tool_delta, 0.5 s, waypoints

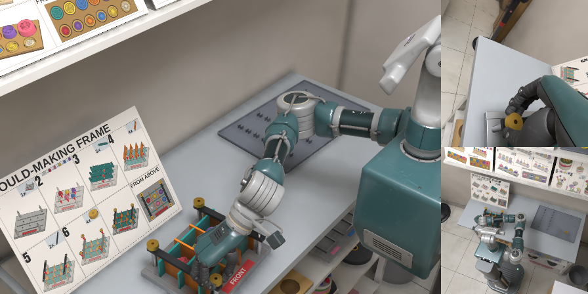R -13 940 762, 0 100 0, -92 0 -39, 17, tips 14 29 124, 23 59 124, 7 64 124, -10 43 56, -22 42 51. Base. Camera 1034, 0 61 79, 100 1 0

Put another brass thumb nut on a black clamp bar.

R501504501500500569487t500500500i500501500m500499500r500499500l500500500 B500500500
